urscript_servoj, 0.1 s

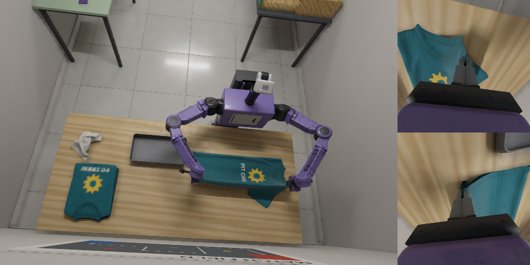R joints 106 59 80 93 -44 -114 -18, 535 -318 922, 1 0 -100, -100 1 -1, 4. L joints 120 54 62 91 -41 -104 -25, 543 308 922, 1 0 -100, 100 -1 1, 4. Torso joints 644. Base. Camera 841 -426 2479, -38 7 -92, -5 99 10
servoj([1.8524, 1.0250, 1.4046, 1.6186, -0.7631, -1.9982, -0.3125]) # right
rq_move(244) # right
servoj([2.0861, 0.9378, 1.0864, 1.5897, -0.7072, -1.8197, -0.4397]) # left
rq_move(243) # left
set_torso([0.644])
set_base([0.000, 0.000, 0.0000])

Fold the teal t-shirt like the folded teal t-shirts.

servoj([1.9389, 1.0849, 1.4141, 1.7119, -0.6478, -2.1206, -0.2033]) # right
rq_move(255) # right
servoj([2.2034, 0.9948, 1.0693, 1.6851, -0.6171, -1.9247, -0.3521]) # left
rq_move(255) # left
set_torso([0.643])
set_base([0.000, 0.000, 0.0001])
